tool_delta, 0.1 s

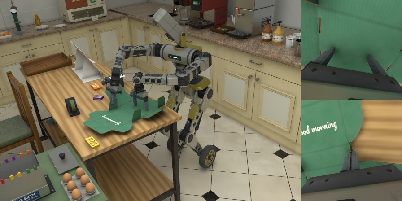R -338 916 1762, -24 94 -24, -71 -1 70, 2. L -145 966 1758, 0 100 0, -72 0 70, 100. Base. Camera 1781, -4 46 88, 100 8 0

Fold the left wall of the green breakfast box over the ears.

R482499485502500500501 L500499513500499500501 B500500500
